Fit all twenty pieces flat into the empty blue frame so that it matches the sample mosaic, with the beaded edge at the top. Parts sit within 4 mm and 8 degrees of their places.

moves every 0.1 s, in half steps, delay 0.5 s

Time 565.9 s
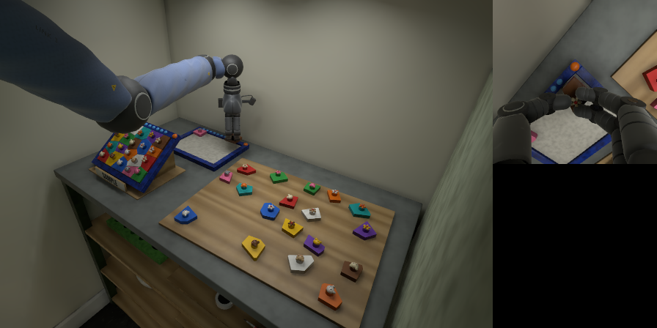C532 R488628497499600499507499400004t500483658i515510660m485509660e433554394

hold
hold
R501496496500504500500
R503500495502506499500
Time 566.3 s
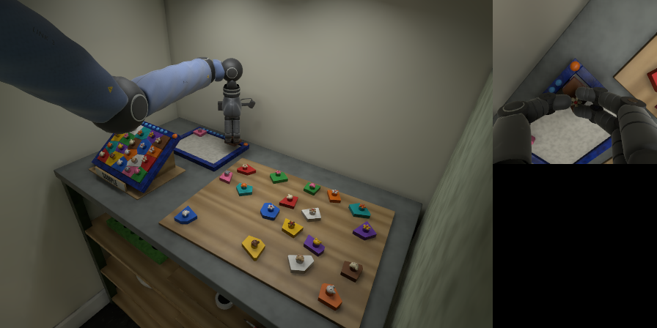C532 R488630497500600500507500400004t500483658i515510660m485509660e431555394

R501502498
R497504497500502500500
R498504499
R497504497
R495502497
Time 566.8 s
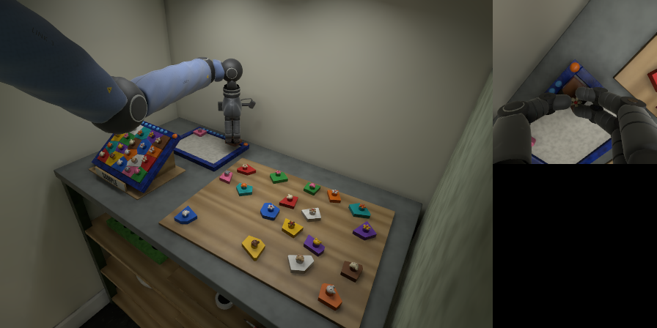C532 R489630497500600500504500400004t500483658i515510660m485509660e431555394

R497502497
R497502497
R499500498
R499500498
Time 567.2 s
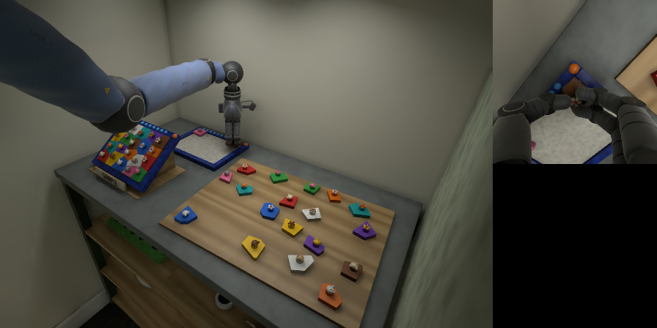C532 R489632497500600500504500400004t500483658i515510660m485509660e430555394

R501500498
hold
hold
hold
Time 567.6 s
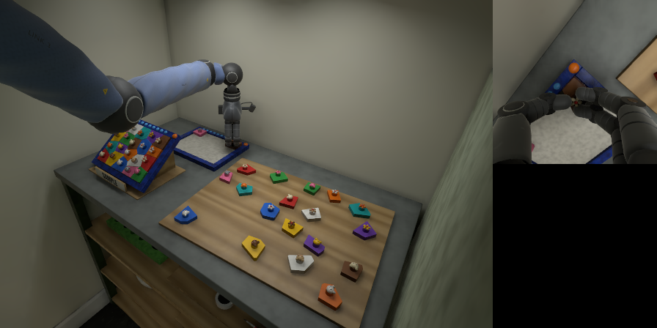C532 R488633497500600501504501400003t500484658i515510660m485509660e429555394

hold
hold
R501496498
R501494498
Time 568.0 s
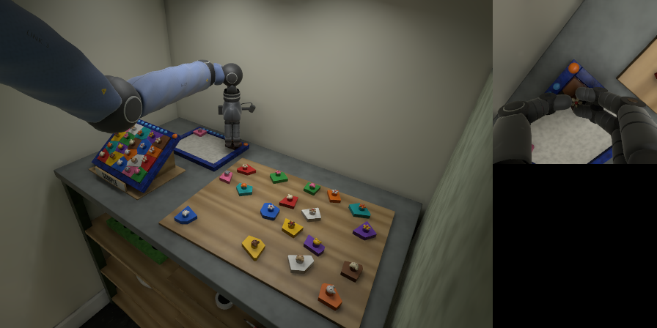C532 R488634497500600501504501400003t500484658i515510660m485509660e429555394

R499486498
R499478498
R499476498
R497478497
R497482497
R499488496
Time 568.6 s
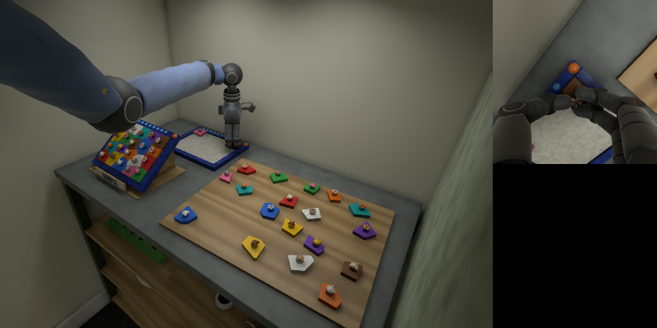C532 R488633497500600501504501400003t500484658i515510660m485509660e429555394

hold
hold
hold
hold
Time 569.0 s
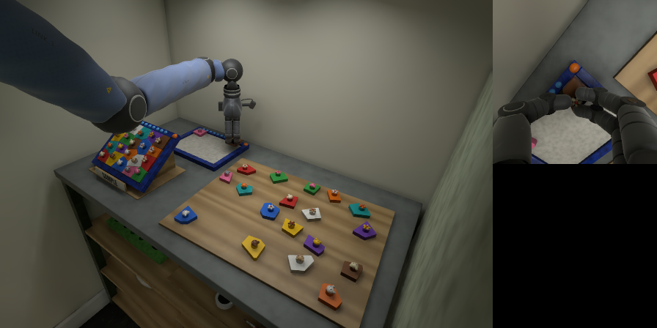C532 R489629497500600501504501400003t500484658i515510660m485509660e431555394

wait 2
R497498497500502500500
R497502497
R498504499500502500500
R498506499
R498504499
R497504497
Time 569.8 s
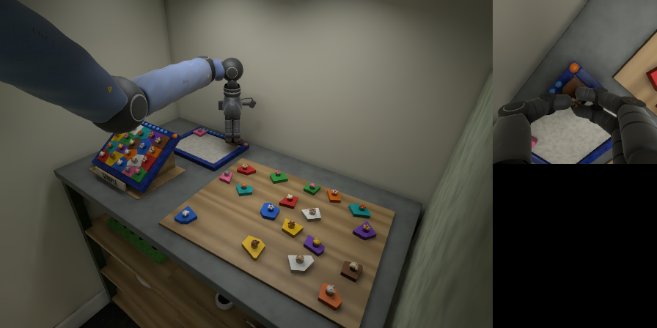C532 R489629497500600500503500400003t500484658i515510660m485509660e431555394

R497502497
R494504495
R497502497
R499500498
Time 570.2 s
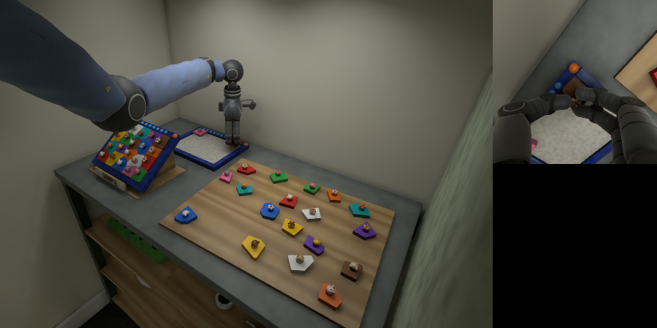C532 R489631497500600500502500400003t500484658i515510660m485509660e430554395

R501498498
hold
R499498498
hold
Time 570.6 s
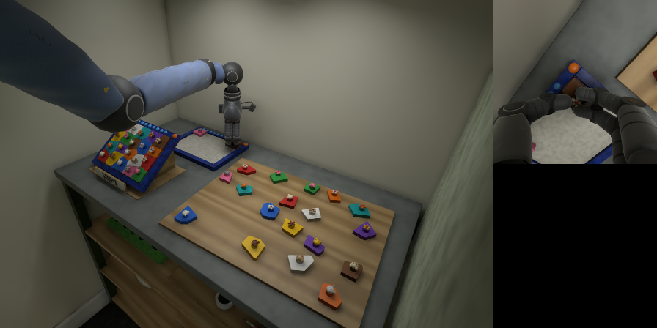C532 R488633497500600500502500400003t500484658i515510660m485509660e429555395

hold
hold
hold
Ri500498499
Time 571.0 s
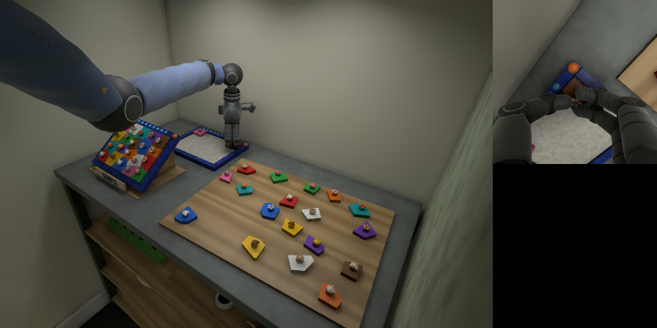C532 R488634497500600500502500400003t500484658i515510660m485509660e429554395

R499496498t500501500i500502500m500502499
Rt500498500i500506500m500507499
Rt500497501i500507501m500508500
Ri500506500m500507500
Ri500503500
Ri500501500m500501500
R499494496
hold
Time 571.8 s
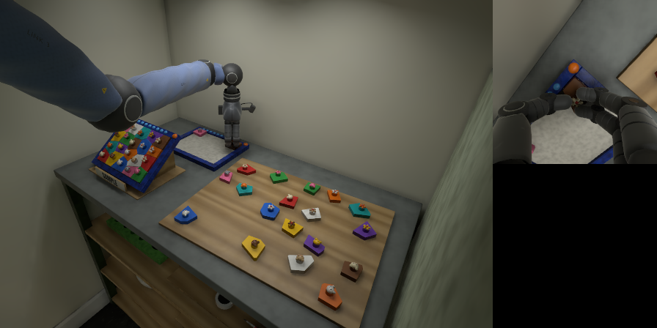C532 R488634497500600500502500400009t500483658i515515660m485514659e429554395

hold
R498490499
R497482497
R500472494
R504464491
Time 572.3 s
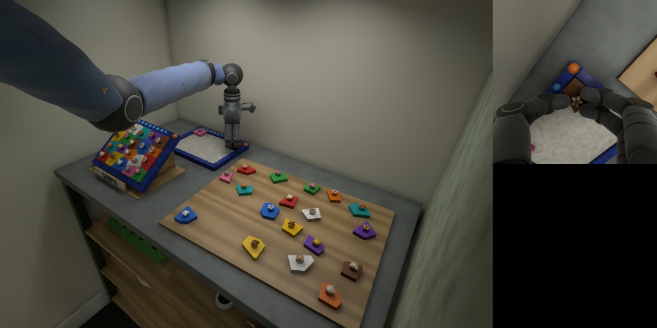C532 R489634497500600500502500400014t500481659i515518660m485518660e429554395

R509464481501502502500e530502487
R520470467501504502500e539516468
R532480447500506500500e547526453
R544488431500506500500e551534437
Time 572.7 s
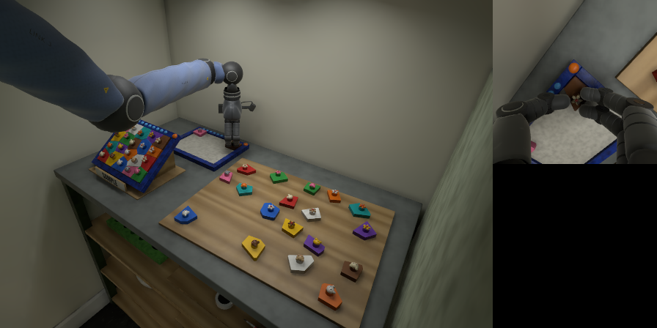C532 R489631497500600501502501400014t500481659i515518660m485518660e430555394

R554496413499508502500e551538425
R565496400499510502500e551536418
R568496397501510502500e544536416
R569498394501510502500e539532420
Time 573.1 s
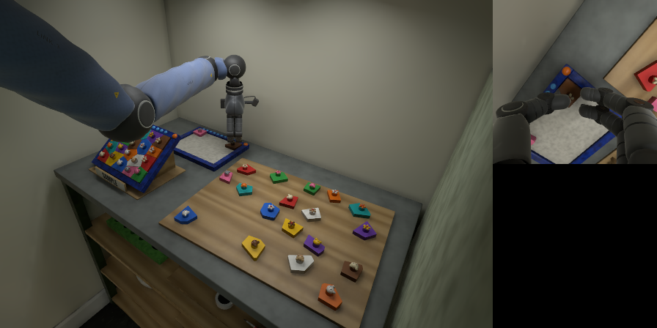C532 R493625491500600501500501400014t500481659i515518660m485518660e439559386

R567498395498512501500e539522426
R568496397498512501500e540514430
R568498397498510501500e532514432
R568498397498510501500e520520434
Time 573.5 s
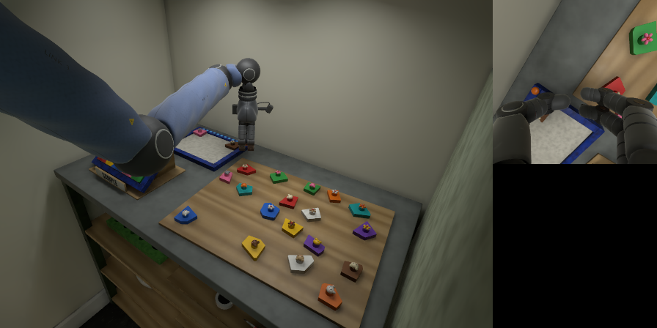C532 R506625471500600501493501400014t500481659i515518660m485518660e451568366

R565498396500510500500e517516437
R565496396500510500500e522510439
R566496397498510499500
R567498399498510499500
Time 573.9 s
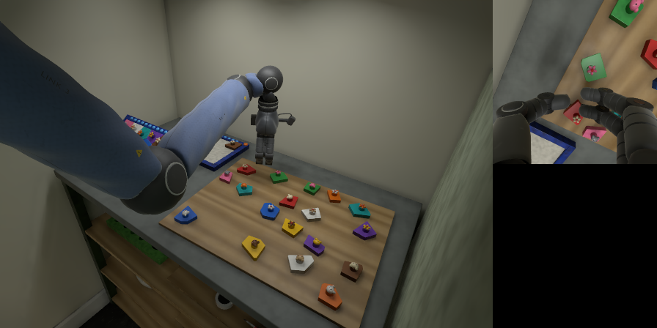C532 R521625449500600501485501401014t500481659i515518660m485518660e460573348

R567498399498510501500e509506454
R568496397498510501500e502508458
R566496397499510498500e507504460
R566496397499510498500e514498461
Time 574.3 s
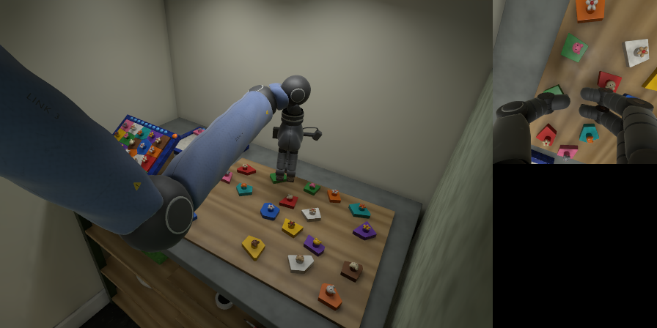C532 R536625427500600501478501402014t500481659i515518660m485518660e465576332

R562498405498510499500
R554504413498510499500
R544506431
R531510449498504499500
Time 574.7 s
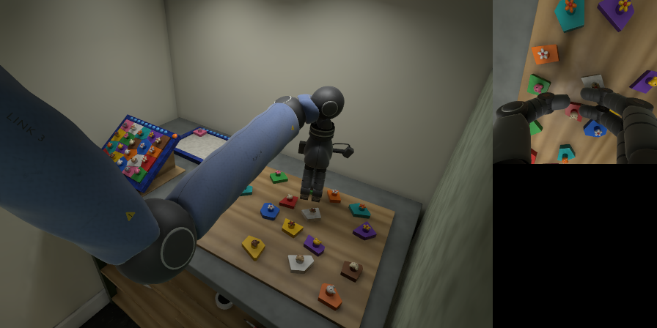C532 R551625405499600501471501404014t500481659i515518660m485518660e466578320

R518510470498504499500
R510506483
R502500491
R499498496
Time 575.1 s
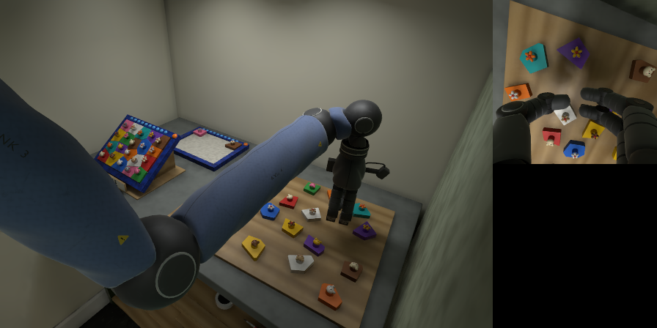C532 R564627385500600501464501407014t500481659i515518660m485518660e468578314

hold
hold
hold
hold
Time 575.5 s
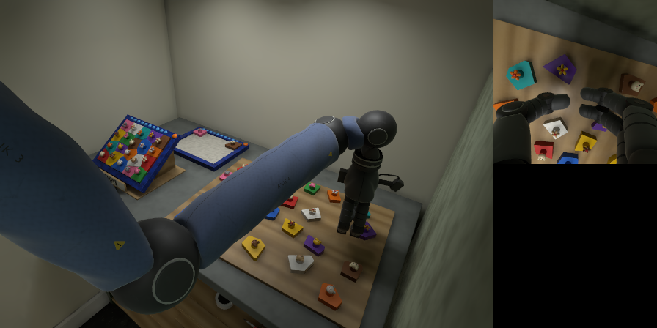C532 R566628382500600500463500407014t500481659i515518660m485518660e468578313

hold
R499482498t500497500i500503500m500503501
R506472498
R519482501m500502500
R531498506500498500500m500501500
R544508508500496500500
R550510508502496499500
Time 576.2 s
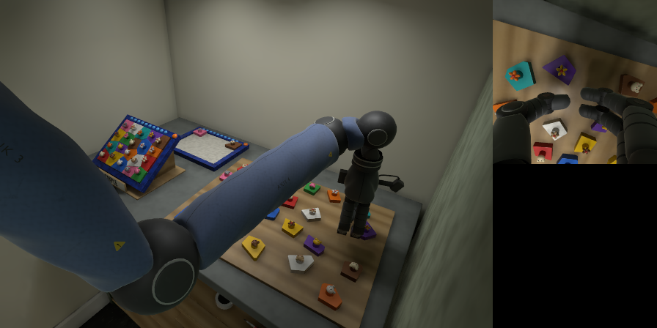C532 R566628382500600500463500407014t500481659i515518660m485518660e469578312

R537508506502496499500
R520504503
R506498498
hold
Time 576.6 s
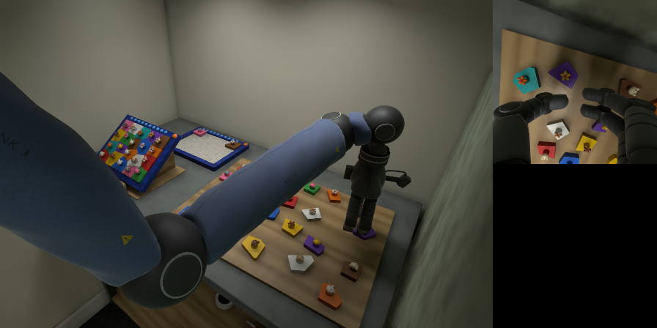C532 R571626383500600499464499407020t500478659i515521660m485520660e472575318

hold
hold
hold
R499502498
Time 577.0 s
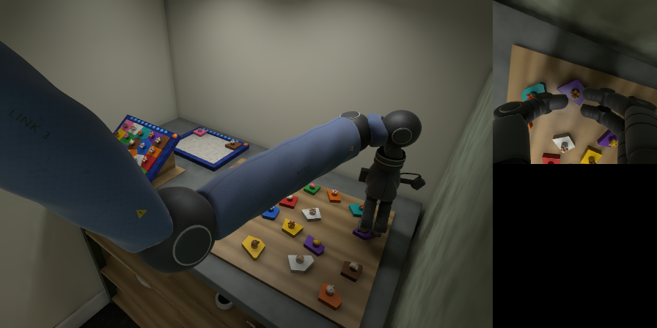C532 R579629384499600500466500406020t500478659i515521660m485520660e473573325

R499510498
R498518499
R498520499
R498516499499498498500
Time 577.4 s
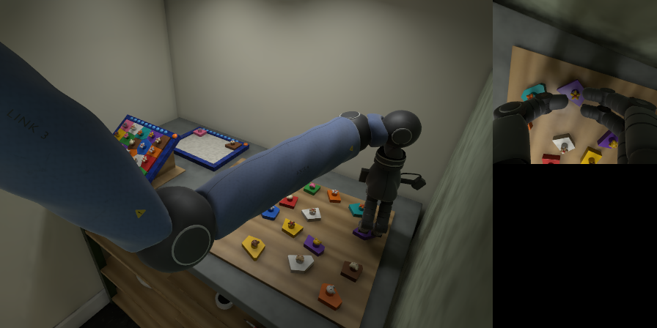C532 R579629384500600500466500406020t500478659i515521660m485520660e473573325

R498512499
R498506499
hold
hold
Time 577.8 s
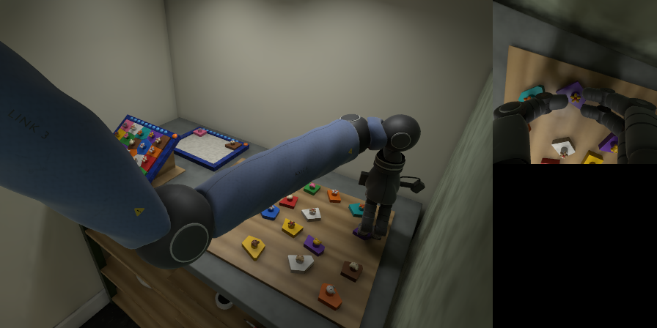C532 R579632384499600500466500406020t500478659i515521660m485520660e471574327

hold
hold
R497500497t500505500i500495500m500495500
hold
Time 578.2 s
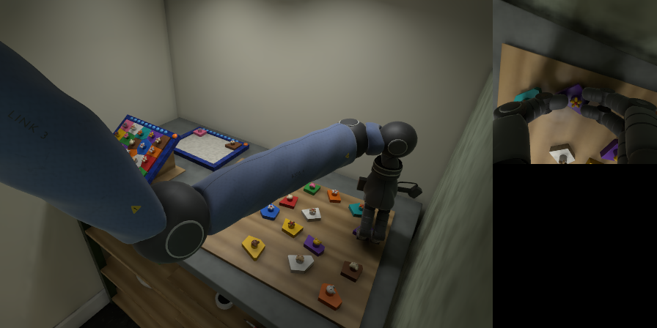C532 R579635384500600500467500406020t500478659i515520660m485520660e470574329

R498500499t500505500i500495500
Rt500499500i500495500m500496500
Ri500495500m500496500
Ri500495500m500496500
Ri500496501m500496501
Ri500496501m500501501
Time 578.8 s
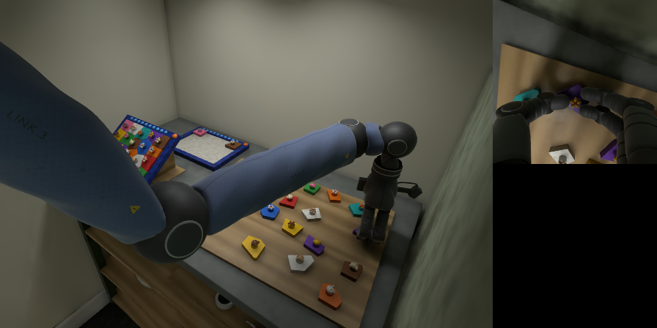C532 R579635384500600500467500406011t500482658i515516660m485516660e470574329

Rt500501500i500501500m500501500
Rt500503499i500500499m500499499
Ri500500499
Rt500503499
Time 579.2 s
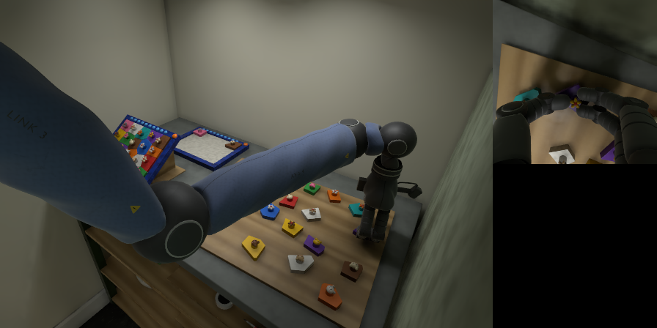C532 R579635384500600500467500406008t500481658i515511659m485513659e470574329

Ri500499500m500497500
hold
hold
Ri500499500
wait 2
R498490499
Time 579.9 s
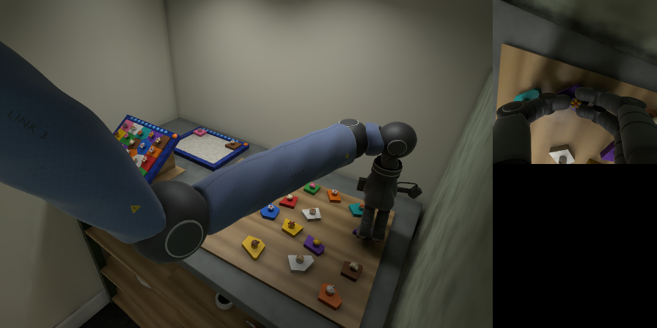C532 R579635384500600500467500406005t500483658i515509659m485512659e470574329

R498482499
R498474499t500503499i500498499m500497499
R495470497
R494466500500496500500
R493464506500490500500
R486468515501480502500
R474472526501466502500
R462482542500448500500
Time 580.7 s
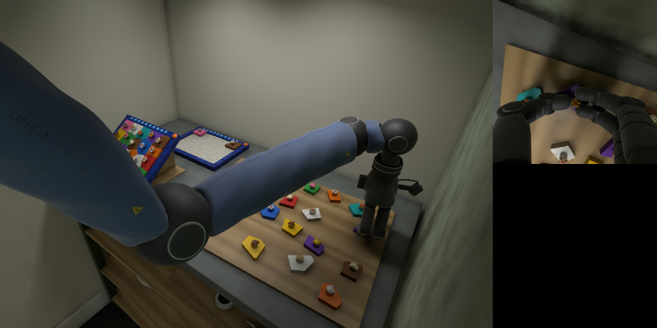C532 R579632384500600500467500406004t500483658i515509659m485512660e472574326

R452490556500432500500
R442496567500420500500
R438496572502412499500
R436496575502408499500
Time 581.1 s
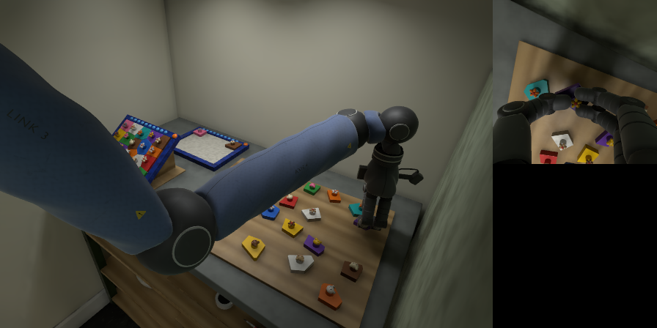C532 R577626387500600500478500403004t500483658i515509659m485512660e473574323

R436496575500408500500
R436496575500408500500
R436496575502408501500
R434494575502408501500
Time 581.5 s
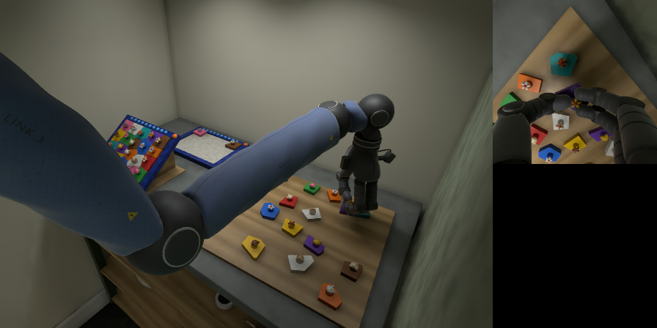C532 R565625402500600499539499408004t500483658i515509659m485512660e465577327

R434496575502408499500
R435496577502408499500i500499500m500496498
R438496574500410500500
R436496575500408500500
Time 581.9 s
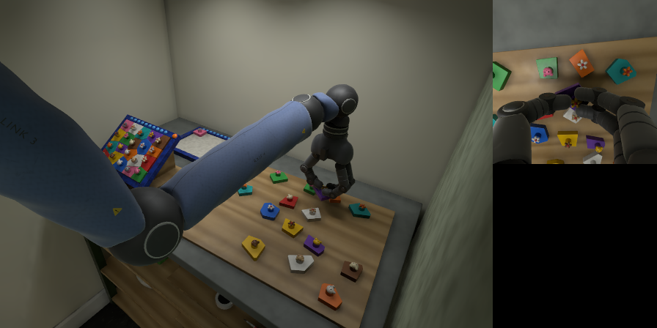C532 R553625416500600499585499447004t500483658i515509659m485512660e456580335

R436496575501408502500
R436496575501408502500
R436496575502408501500
R434496575502408501500
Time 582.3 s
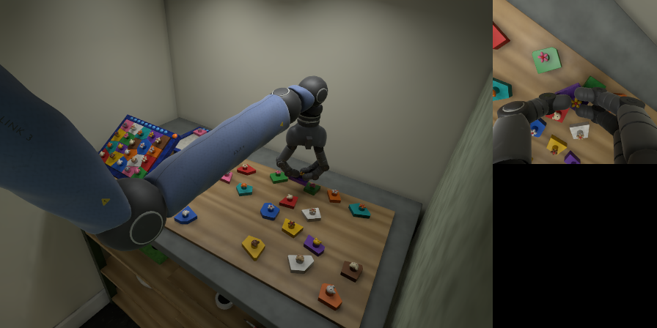C532 R540624433500600500599500514004t500483658i515509659m485512660e449581343

R436494575500410500500
R436494575500408500500
R438496574502408501500
R436496575502408501500
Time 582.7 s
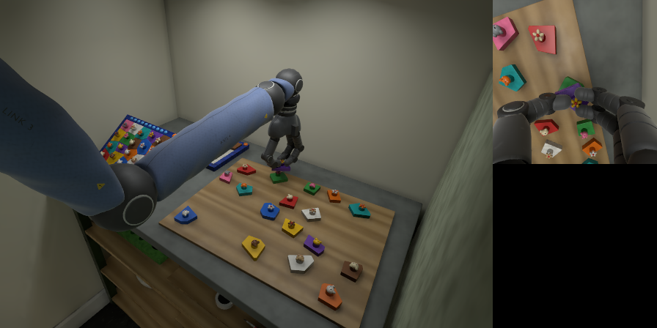C532 R526625450500600499567500574004t500483658i515509659m485511660e442579353

R436496575500408500500
R436496575500408500500
R436494575501408502500
R434494575501408502500
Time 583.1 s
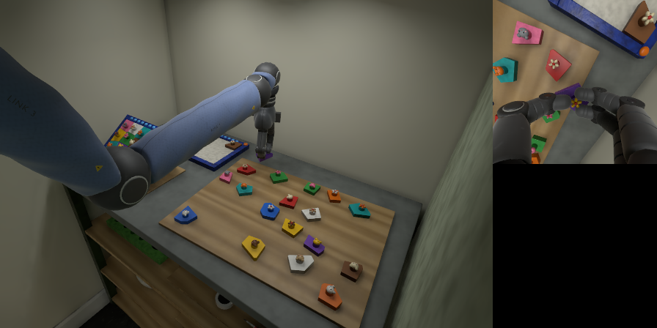C532 R513624467500600499504501600004t500483658i515509659m485511660e438575364

R436496573501410502500
R444498564501420502500
R454498555502432501500
R464500540502448501500
